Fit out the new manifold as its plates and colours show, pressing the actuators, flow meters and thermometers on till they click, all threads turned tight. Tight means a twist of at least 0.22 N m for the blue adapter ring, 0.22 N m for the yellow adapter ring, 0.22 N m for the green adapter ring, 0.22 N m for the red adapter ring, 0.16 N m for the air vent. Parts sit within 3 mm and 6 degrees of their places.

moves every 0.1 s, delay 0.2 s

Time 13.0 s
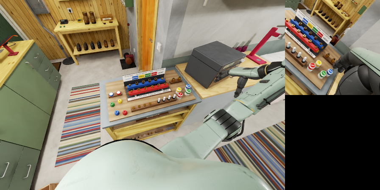C552 R622613359500600500459500591115t519487648i527625649m505626650r484626645e575597296 E476552

hold
Rm500498500
Ri497500500m500477498r500488501
Ri495500500m501448482r500451492
Ri493500499m502437455r502430465
Rm502455450r503442438
Rm502482466r503475446
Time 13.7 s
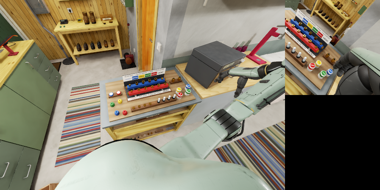C552 R622613359500600500459500591098t519487648i523624649m506583639r483589642e575597296 E476552

Rr501496472
Rm500499493r500500492
Ri500501500m500500494
R496500499503500498500t500503501i500497500m500500496
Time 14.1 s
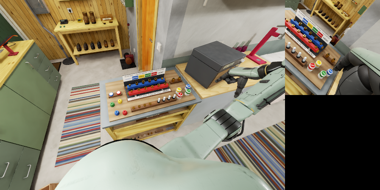C552 R622613359500600500459500591081t520487647i520621650m508553595r486549581e575597296 E476552

R491500497507500494500t500507501i500493500
R485501495510501492500t500510501i500491500
R477501493510501493500t500511500i500491500
R470502492509501495500t500510500i500490500
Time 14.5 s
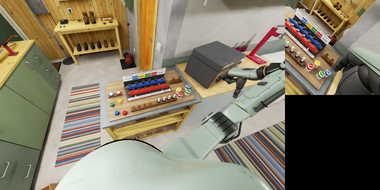C552 R620613359506600507459496591072t520492649i520615650m508553590r487548580e571607293 E476552

R464503492508501497500t500510500i500490498
R459503491508501499500t500510500i500490492
R455503490508501500500t500510495i501490486
R450503489507501501500t501510488i502491484
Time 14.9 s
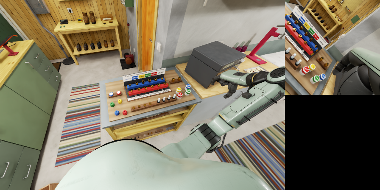C552 R606614356514597521461486591052t520506649i520601649m508553590r487548580e562625288 E476552

R447504488506501503500t501509484i502491489
R446504488505501504500t501507486i501496495
R446504489504501505500t501505491i500497498
R446504490503500506500t501505496i500498500
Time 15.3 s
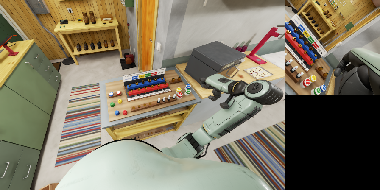C552 R584615351514594531463476590032t521519635i522588631m508553590r487548580e549639282 E476552

R446504489503500507500i500499500
R447503489502501508500t500503500
R447503489502501508500t499498501i500499499
R447503489502500508500t500501500i500499500
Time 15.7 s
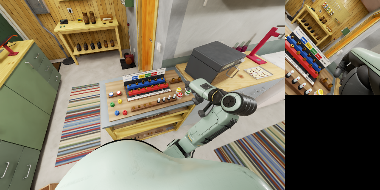C552 R561616347508593536467468589025t522525629i522586630m508553590r487548580e537649278 E476552

R447503490501500508500i500500501
R450503491500500508500i500501500
R468503495499500506500
R489502499
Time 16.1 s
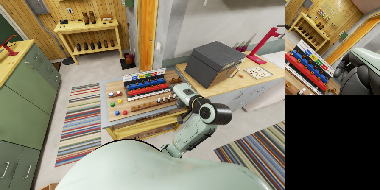C552 R537617342499592538471463588024t522526629i522586631m508553590r487548580e525655274 E476552

hold
R501500501
hold
hold
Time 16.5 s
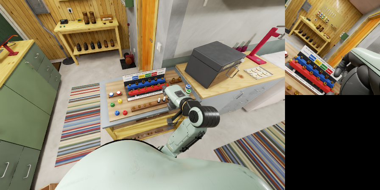C552 R531618341495593538473463589024t522526629i522586630m508553590r487548580e523656274 E476552

B500500497
B500500492
R501500500 B500500485
B500500480
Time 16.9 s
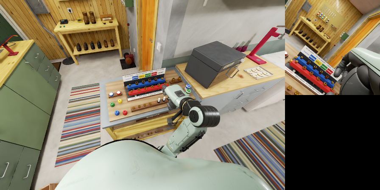C552 R531618341495593537473463589024t522526629i522586630m508553590r487548580e524656274 E476552

B500500476
B500500471
R501500500 B500500466
B500500462
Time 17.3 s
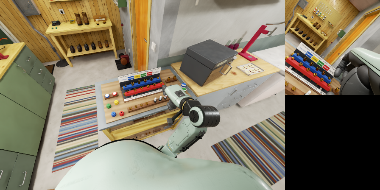C552 R531618341495593537473463589024t522526629i522586630m508553590r487548580e524656273 E476552

B500500458
B500500453
B500500449
B500500446
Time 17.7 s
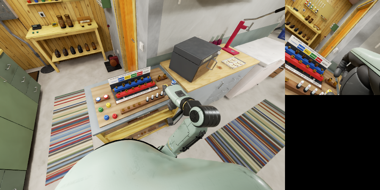C552 R532618341495593537473463589024t522526629i522586630m508553590r487548580e524656273 E476552

B500500443
B500500440
R500500499 B500500438
B500500436
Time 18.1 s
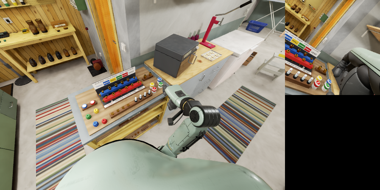C552 R532618341495593537473463589024t522526629i522586630m508553590r487548580e525656273 E476552

B500500434
B500500432
B500500431
B500500430
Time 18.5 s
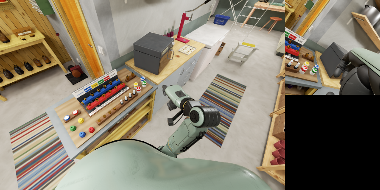C552 R532618341495593537473463589024t522526629i522586630m508553590r487548580e525656273 E476552

B500500430
B500500430
B500500431
B500500432
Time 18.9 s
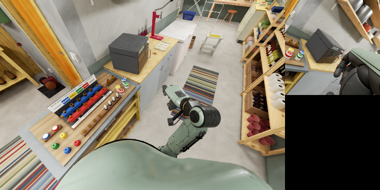C552 R532618341495593537473463589024t522526629i522586630m508553590r487548580e525656273 E476552

B500500433
B500500435
B500500437
B500500439
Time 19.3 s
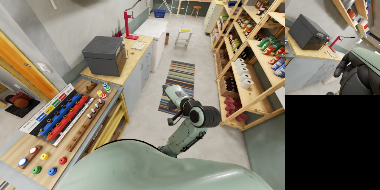C552 R532618341495593537473463589024t522526629i522586630m508553590r487548580e525656273 E476552

B500500442
B500500446
B500500449
B500500453
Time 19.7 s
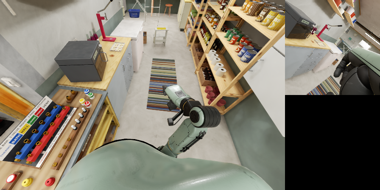C552 R532618341495593537473463589024t522526629i522586630m508553590r487548580e524656273 E476552

B500500456
B500500461
B500500465
B500500470
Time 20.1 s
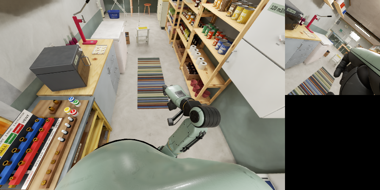C552 R532618341495593538473463589024t522526629i522586630m508553590r487548580e524656273 E476552

B500500475
B500500480
R499500500 B500500485
B500500490
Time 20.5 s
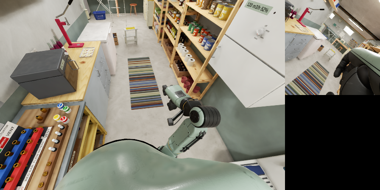C552 R532618341495593538473463589024t522526629i522586630m508553590r487548580e524656273 E476552

R499500501
B504500499
B512500500
R499500501 B523500500
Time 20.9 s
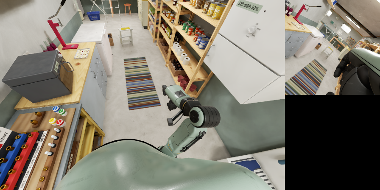C552 R531618341495593538473463589024t522526629i522586630m508553590r487548580e523656274 E476552

R498501503500500500500 B534500500
R498501504 B543500500
B549500500
B554500500
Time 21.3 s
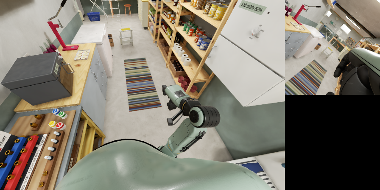C552 R531618341495592538473462588024t522526629i522586630m508553590r487548580e522656277 E476552

B556500499
R500500500 B557500499
B555500500
B550500500
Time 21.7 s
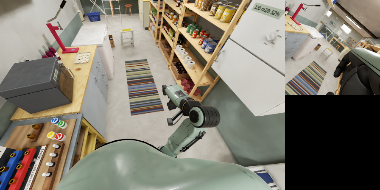C552 R531618341495592538473462588024t522526629i522586630m508553590r487548580e522656277 E476552

B544500499
B536500499
B526500500
B516500500
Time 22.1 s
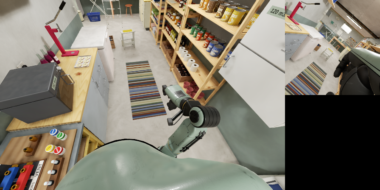C552 R531618341495593538473463589024t522526629i522586630m508553590r487548580e523656274 E476552

B506500501
B500500504
B499500510
B500500517
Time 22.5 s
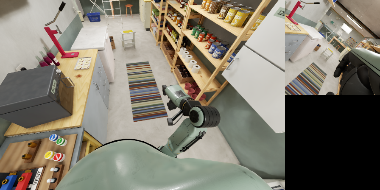C552 R531618341495593538473463589024t522526629i522586630m508553590r487548580e524656273 E476552

B500500523
R498501502 B500500529
B500500534
B500500539
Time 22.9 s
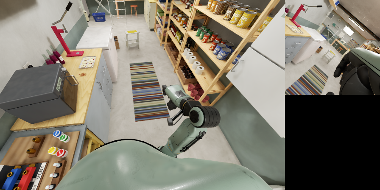C552 R531618341495592538473462589024t522526629i522586630m508553590r487548580e523656274 E476552

B500500544
B500500549
R499500501 B500500553
B500500557
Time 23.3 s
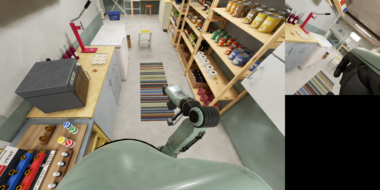C552 R531618341495592538473462588024t522526629i522586630m508553590r487548580e522656274 E476552

B500500560
B500500563
B500500565
B500500567
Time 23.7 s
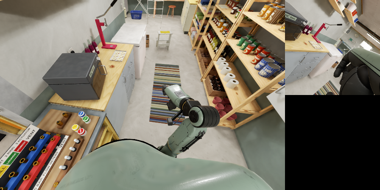C552 R531618341495592538473462589024t522526629i522586630m508553590r487548580e522656274 E476552

B500500568
B500500568
B500500568
B500500568
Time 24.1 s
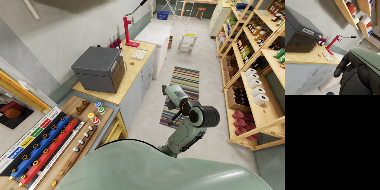C552 R531618341495592538473462589024t522526629i522586630m508553590r487548580e522656274 E476552

B500500567
B500500566
B500500563
B500500560
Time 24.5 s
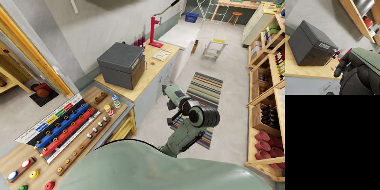C552 R531618341495592538473462589024t522526629i522586630m508553590r487548580e522656274 E476552

B500500557
B500500554
B500500549
B500500545
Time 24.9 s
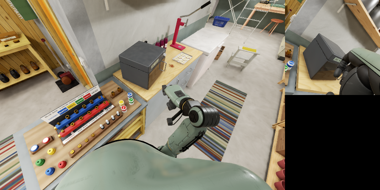C552 R531618341495592538473462589024t522526629i522586630m508553590r487548580e522656274 E476552

B500500540
B500500535
B500500529
B500500523
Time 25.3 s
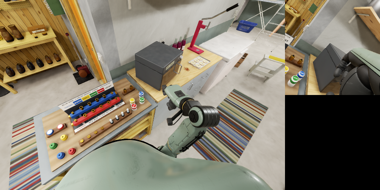C552 R531618341495592538473462589024t522526629i522586630m508553590r487548580e523656274 E476552

B500500517
R501500500 B500500511
B500500505
hold
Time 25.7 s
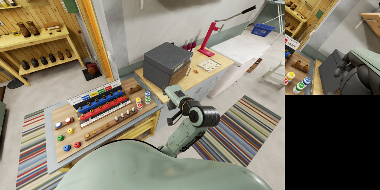C552 R531618341495592538473462589024t522526629i522586630m508553590r487548580e523656274 E476552

hold
E505500
E526498
E557495
E586492
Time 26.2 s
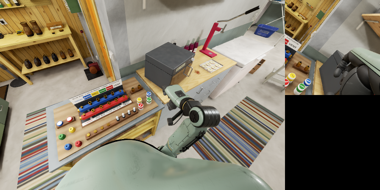C552 R533618341495592538474462589024t522526629i522586630m508553590r487548580e524656273 E476552

E600491
E594492
E568494
hold
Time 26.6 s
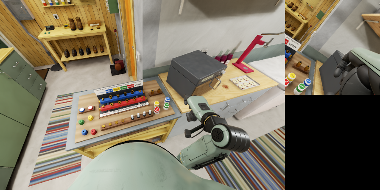C550 R567619321509592537506462592024t522526629i522586630m508553590r487548580e535656261 E497550

hold
hold
hold
hold
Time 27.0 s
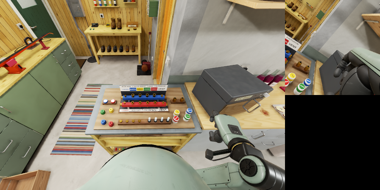C549 R581619307515592535523462590024t522526629i522586630m508553590r487548580e539657254 E507549

hold
R499501501
R499504507
R498509514499501501500
R496515523498502501500
